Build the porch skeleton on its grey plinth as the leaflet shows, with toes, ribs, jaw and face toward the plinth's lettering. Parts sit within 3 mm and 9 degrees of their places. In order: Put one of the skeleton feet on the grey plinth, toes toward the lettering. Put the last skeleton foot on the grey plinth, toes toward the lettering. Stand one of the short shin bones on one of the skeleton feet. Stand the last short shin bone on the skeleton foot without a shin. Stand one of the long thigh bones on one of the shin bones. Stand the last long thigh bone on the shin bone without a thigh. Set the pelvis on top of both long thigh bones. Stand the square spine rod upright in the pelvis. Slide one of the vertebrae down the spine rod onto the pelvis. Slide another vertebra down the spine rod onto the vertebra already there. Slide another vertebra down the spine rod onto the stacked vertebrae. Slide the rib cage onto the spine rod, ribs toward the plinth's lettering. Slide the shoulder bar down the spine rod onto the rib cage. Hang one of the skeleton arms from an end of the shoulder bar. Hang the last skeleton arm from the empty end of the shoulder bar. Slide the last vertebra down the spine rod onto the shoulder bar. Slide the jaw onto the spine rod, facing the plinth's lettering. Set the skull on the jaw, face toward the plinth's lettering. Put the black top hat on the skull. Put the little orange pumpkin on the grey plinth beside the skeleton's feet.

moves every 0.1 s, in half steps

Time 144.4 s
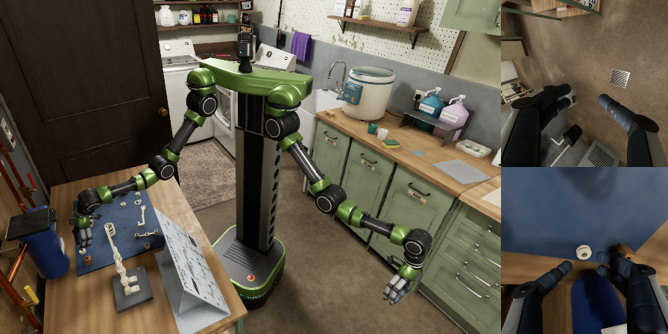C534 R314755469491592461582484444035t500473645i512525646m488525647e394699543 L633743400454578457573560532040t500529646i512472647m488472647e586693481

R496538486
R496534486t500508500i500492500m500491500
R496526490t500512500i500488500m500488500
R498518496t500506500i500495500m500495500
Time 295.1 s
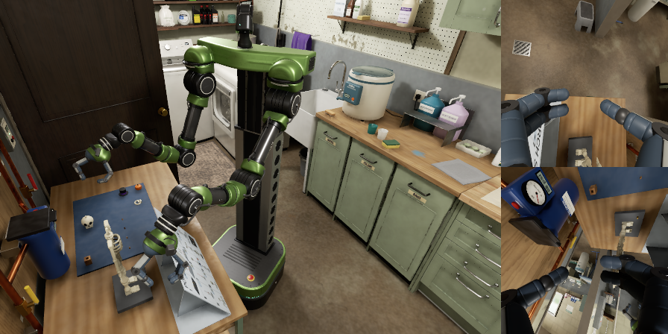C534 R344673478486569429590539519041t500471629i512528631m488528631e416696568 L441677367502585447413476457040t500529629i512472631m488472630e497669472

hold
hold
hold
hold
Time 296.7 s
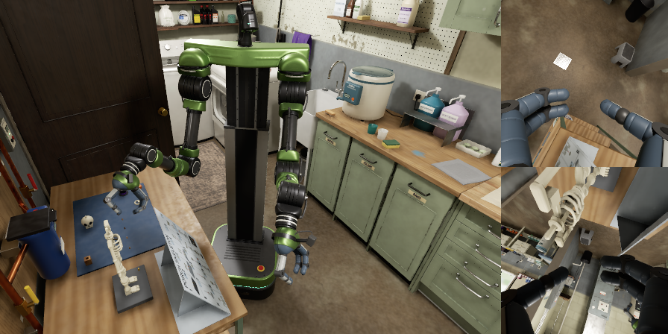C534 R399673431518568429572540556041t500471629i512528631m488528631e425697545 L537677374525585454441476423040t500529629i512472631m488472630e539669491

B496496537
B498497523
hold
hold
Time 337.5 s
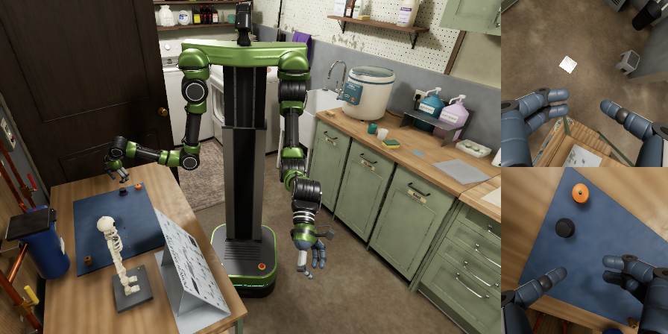C534 R325735561501600497591498458046t500468629i512531631m488531631e423701570 L548676378528585455445476420040t500529629i512472631m488472630e545668496

R467596585506512502500
R478582557504508502500
R489558530
R497532514
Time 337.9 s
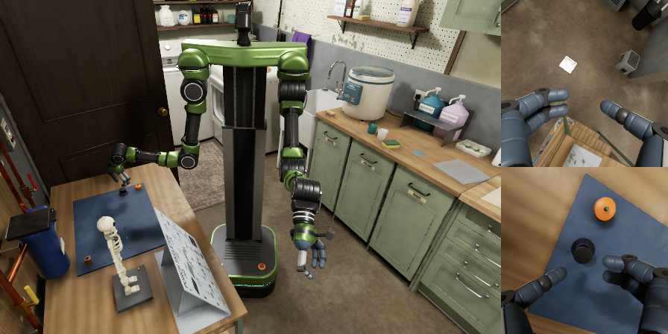C534 R321749572501600500588499452046t500468629i512531631m488531631e422701571 L548676378528585455445476420040t500529629i512472631m488472630e545668496

hold
hold
hold
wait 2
R500502502
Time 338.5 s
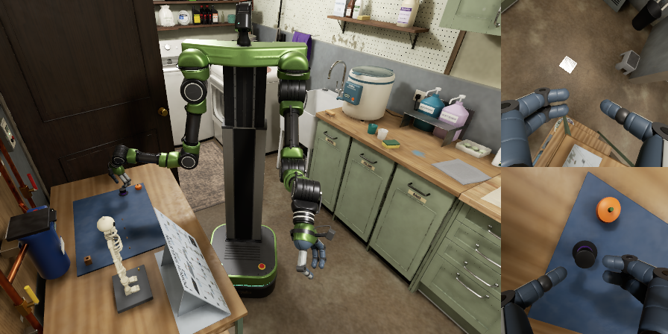C534 R321751573500600500588500452046t500468629i512531631m488531631e422701571 L548676378528585455445476420040t500529629i512472631m488472630e545668496

R500508502
R500518500502500500500
R498526500502500498500
R498532498502500498500
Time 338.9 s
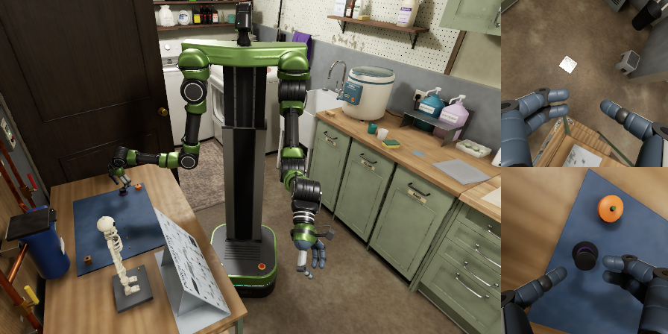C534 R320753573500600501588500452046t500468629i512531631m488531631e421701571 L548676378528585455445476420040t500529629i512472631m488472630e545668496

R498536500
R500536500
R502534500t500504500i500496500m500496500
R502526502t500512500i500488500m500488500
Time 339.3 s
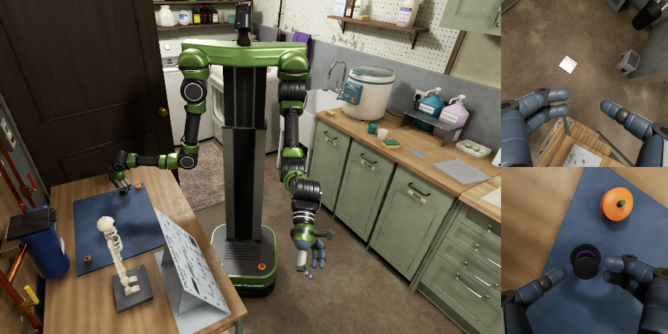C534 R320759572501600501588500452045t500469630i512531631m488531631e421701571 L548676378528585455445476420040t500529629i512472631m488472630e545668496

R502520502t500512500i500488500m500488500
Rt500505500i500495500m500495500
Rt500503497i500497498m500498498
Rt500509494i500493496m500494496
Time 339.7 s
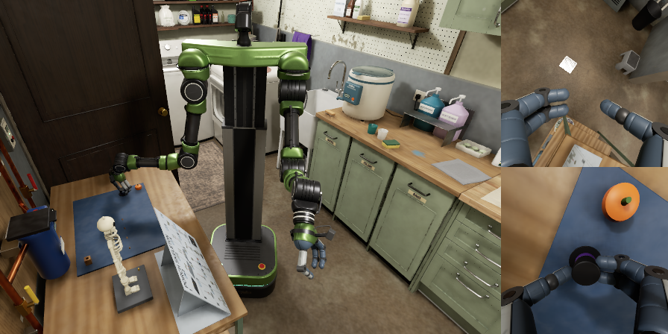C534 R320762572501600502588500452029t500477630i512523631m488522631e421701571 L548676378528585455445476420040t500529629i512472631m488472630e545668496

Rt500514491i500489495m500490495
hold
Rt500513494i500489496m500490497
hold
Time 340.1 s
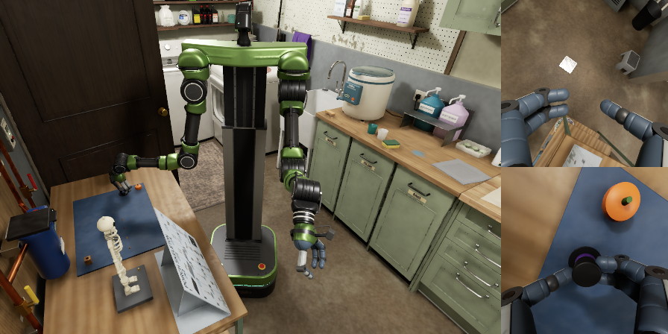C534 R320762572501600501588500452026t500479627i512522630m488522629e421701571 L548676378528585455445476420040t500529629i512472631m488472630e545668496

hold
R500494502
R502486502
R502472502
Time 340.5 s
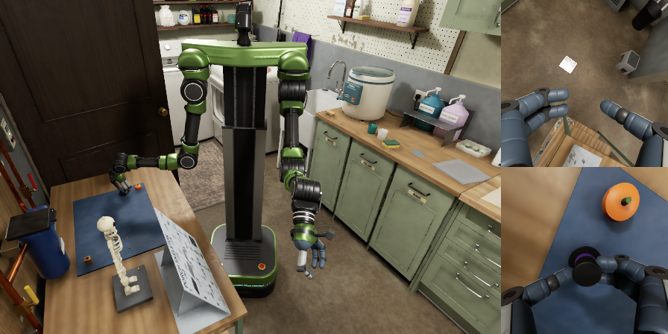C534 R320761572501600501588500452025t500480627i512522630m488522630e421701571 L548676378528585455445476420040t500529629i512472631m488472630e545668496

R502462502
R502460502
R502468502
hold
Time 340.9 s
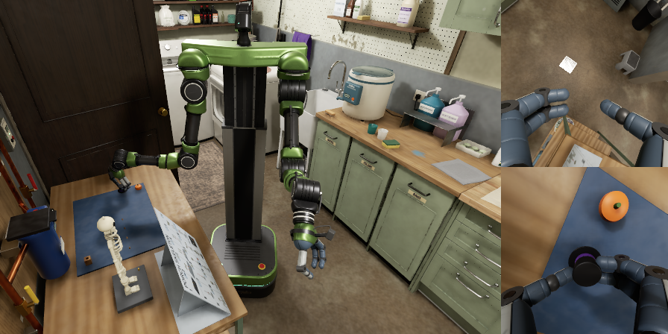C534 R320756572501600502588500452025t500480627i512522630m488522630e421701571 L548676378528585455445476420040t500529629i512472631m488472630e545668496

R500490502
Rt500511495i500488495m500489495
hold
hold
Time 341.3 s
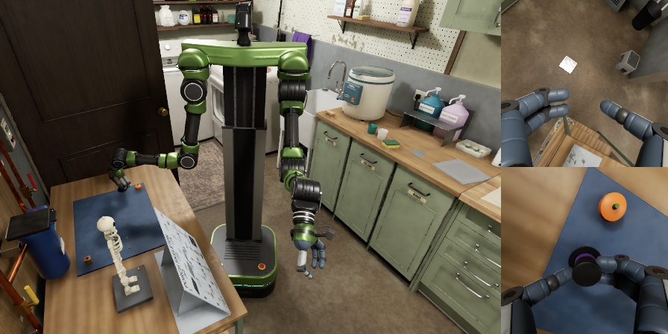C534 R320755572501600502588500452025t500480627i512522630m488522630e421701571 L548676378528585455445476420040t500529629i512472631m488472630e545668496

R504484496500498504500
R508468488500496508500
R519440465499492514500
R530418443497486518500
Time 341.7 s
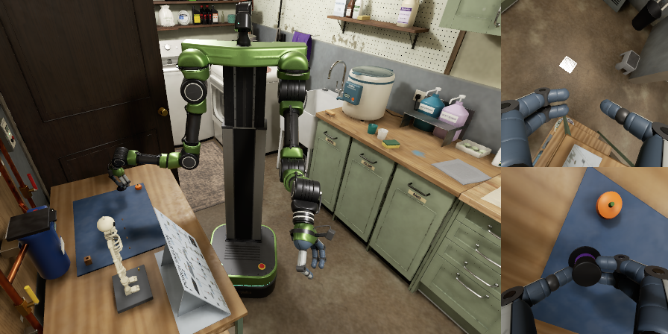C534 R321750570497600502589503454025t500480627i512522630m488521630e424702571 L547676378528585455445476420040t500529629i512472631m488472630e545668496

R539398418497478520500
R544392402495472520500
R550390392495470518500
R552392386493468516500
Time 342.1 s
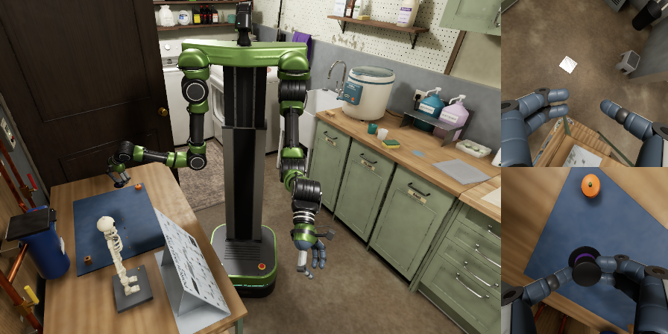C534 R327733555485599498593513467025t500480627i512522630m488521630e432702571 L548676377528585455445476420040t500529629i512472631m488472630e545668496

R552394382493466514500
R551396380493464514500
R553398378492464512500
R553400378490464512500
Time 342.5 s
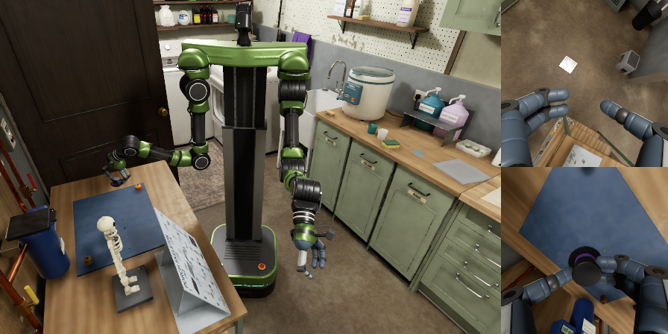C534 R335716535478597492597521485025t500480627i512522630m488521630e435703571 L548676378528585455445476420040t500529629i512472631m488472630e545668496

R553402376490464510500
R553404374490462510500
R553406372490462508500
R555408372490464508500
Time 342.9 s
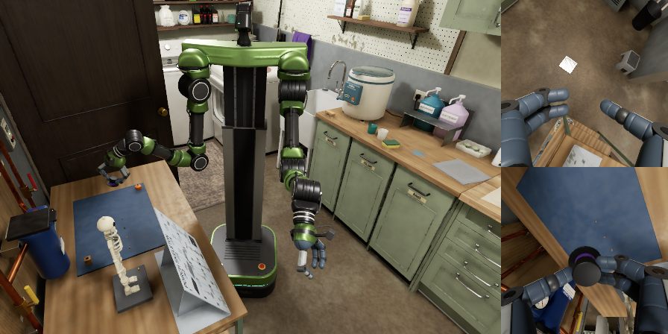C534 R344700514474595482596527504025t500480627i512522630m488521630e431702568 L548676378528585455445476420040t500529629i512472631m488472630e545668496

R555410370490464506500
R555412370490464506500
R555414368492466504500
R555414368492466502500
